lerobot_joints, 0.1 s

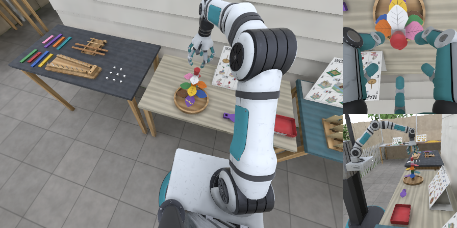R joints -18 38 71 0 71 -10, 674 200 1098, 0 0 -100, 88 47 0, 84, tips 0 -51 146, 47 -15 146, 29 41 146, -29 41 146, -47 -15 146. Torso joints 721. Camera 7 203 1649, 47 11 -88, 23 -97 0
{"j1.pos": -17.9, "j2.pos": 37.9, "j3.pos": 70.6, "j4.pos": 0.1, "j5.pos": 71.4, "j6.pos": -10.1, "grip.pos": 53, "thumb_x.pos": 0.0, "thumb_y.pos": -50.5, "thumb_z.pos": 146.1, "index_x.pos": 47.5, "index_y.pos": -15.3, "index_z.pos": 146.2, "middle_x.pos": 29.3, "middle_y.pos": 40.5, "middle_z.pos": 146.2, "ring_x.pos": -29.2, "ring_y.pos": 40.5, "ring_z.pos": 146.2, "little_x.pos": -47.4, "little_y.pos": -15.3, "little_z.pos": 146.2, "t1.pos": 721.1}

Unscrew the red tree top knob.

{"j1.pos": -17.9, "j2.pos": 38.0, "j3.pos": 71.3, "j4.pos": 0.1, "j5.pos": 70.7, "j6.pos": -7.5, "grip.pos": 49, "thumb_x.pos": 0.0, "thumb_y.pos": -45.5, "thumb_z.pos": 146.1, "index_x.pos": 42.5, "index_y.pos": -13.8, "index_z.pos": 146.2, "middle_x.pos": 26.3, "middle_y.pos": 36.0, "middle_z.pos": 146.1, "ring_x.pos": -26.2, "ring_y.pos": 36.0, "ring_z.pos": 146.2, "little_x.pos": -42.4, "little_y.pos": -13.8, "little_z.pos": 146.2, "t1.pos": 721.1}
